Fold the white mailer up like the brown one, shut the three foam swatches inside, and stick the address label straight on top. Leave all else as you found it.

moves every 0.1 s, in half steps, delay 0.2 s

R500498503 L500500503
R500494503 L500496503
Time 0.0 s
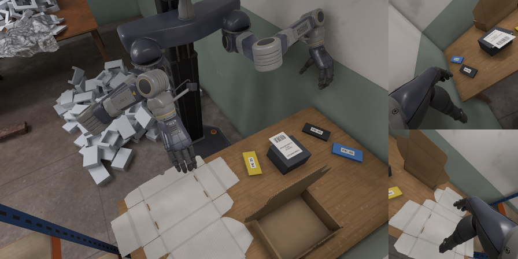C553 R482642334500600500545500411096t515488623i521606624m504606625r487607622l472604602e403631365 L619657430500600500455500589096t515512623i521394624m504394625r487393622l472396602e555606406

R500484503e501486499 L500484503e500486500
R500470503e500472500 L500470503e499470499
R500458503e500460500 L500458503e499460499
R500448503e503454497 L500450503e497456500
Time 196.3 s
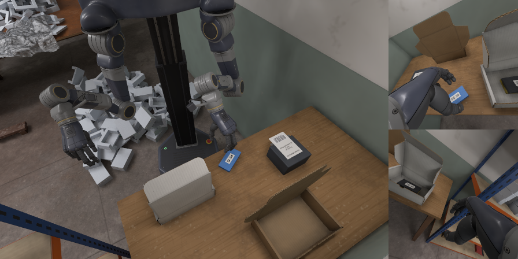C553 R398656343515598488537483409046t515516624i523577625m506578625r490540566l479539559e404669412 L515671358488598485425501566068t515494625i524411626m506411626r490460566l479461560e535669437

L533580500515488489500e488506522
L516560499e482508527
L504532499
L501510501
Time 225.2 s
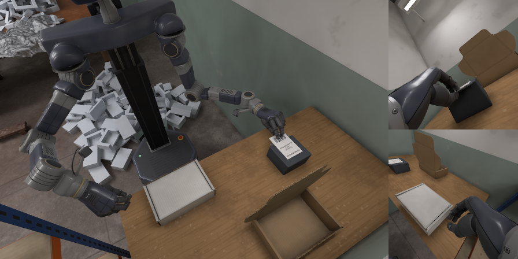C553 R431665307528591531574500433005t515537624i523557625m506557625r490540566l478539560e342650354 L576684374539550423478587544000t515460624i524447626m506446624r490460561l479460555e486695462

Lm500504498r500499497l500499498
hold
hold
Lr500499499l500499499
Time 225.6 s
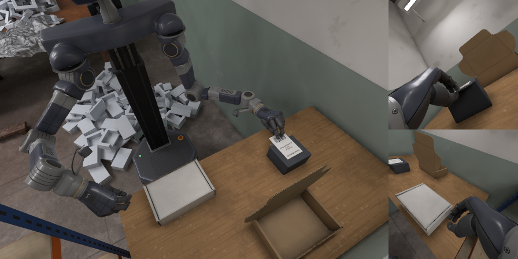C553 R431666307528591531574500433005t515537624i523557625m506557625r490540566l478539560e342650354 L576684374539549423478587544000t515460624i524447626m506446625r490459558l479460553e486695462

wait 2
L500482500r499499499l500499499
L500462500
L501448501500498500500
L501440501e521494508
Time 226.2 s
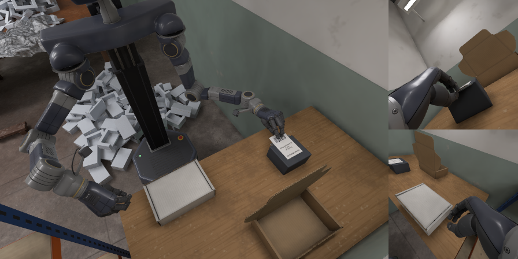C553 R431666307528591531574500433005t515537624i523557625m506557625r490540566l478539560e342650354 L576683374539550423478587544000t515459624i524447626m506447624r490458556l478458551e486694462

L499436501
L500434500
L500428497
L500426500
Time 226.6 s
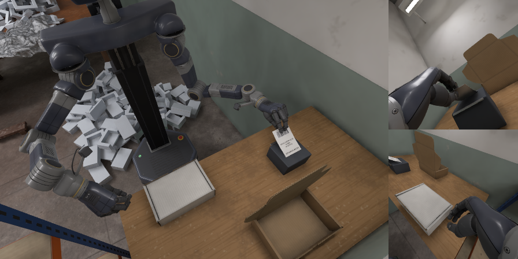C553 R431665307528591531574500433005t515537624i523557625m506557625r490540566l478539560e342650354 L576671374540550423477587544000t515459623i524448625m506447624r490457556l478458551e490693464

L499432501
L500446503
L500468503
hold
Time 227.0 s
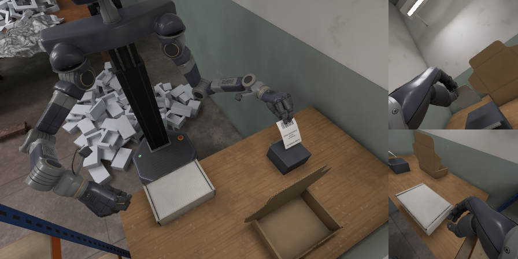C553 R431666307528591531574500433005t515537624i523557625m506557625r490540566l478539560e342650354 L576656373540550423477587544000t515459623i524448625m506447624r490457556l478458551e497691463

hold
hold
hold
R521496497497510500500 L475498490
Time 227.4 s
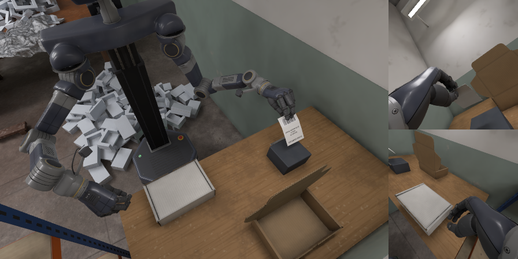C553 R431665307528591531574500433005t515537624i523557625m506557625r490540566l478539560e342650354 L576652374540550423477587544000t515459623i524448625m506447624r490457556l478458551e499690463

R544494489496524501500 L447498478
R566492483494534503500e531478477 L420500465
R577492481493540501500e540472472 L400498458
R569492484493536501500 L388498453
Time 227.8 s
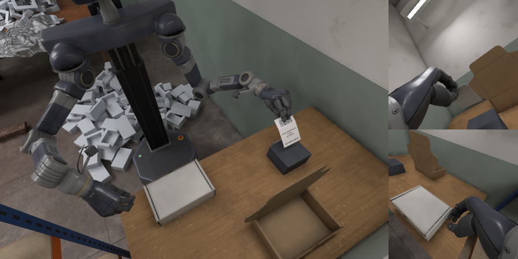C553 R437665305530592526566500425005t515537624i523557625m506557625r490540566l478539560e346647351 L569652370540550423477587544000t515459623i524448625m506447624r490457556l478458551e493692462

R550494490494528500500 L388498453
R526494496497516500500 L388496453
R507498499 L388498453
L388498453
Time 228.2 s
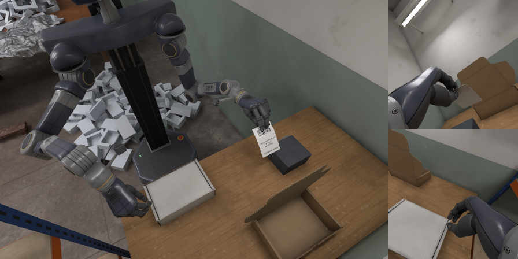C553 R450664301534593515548497412005t515537624i523557625m506557625r490540566l478539560e352644348 L548652361540550423477587544000t515459623i524448625m506447624r490457556l478458551e484695460

L389498452
L389498452
R500498503 L390498454
L389498455
